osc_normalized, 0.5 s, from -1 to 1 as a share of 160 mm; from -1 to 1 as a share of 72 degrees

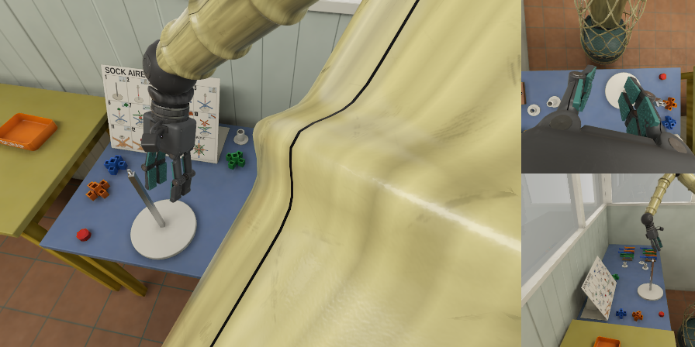R 536 -43 1081, -41 9 -91, 23 97 -1, 50. Camera 273 -302 1552, 58 14 -80, 25 -97 1

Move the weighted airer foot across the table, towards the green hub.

[0.153, 0.629, 0.082, -0.002, 0.056, 0.396, 0.10]
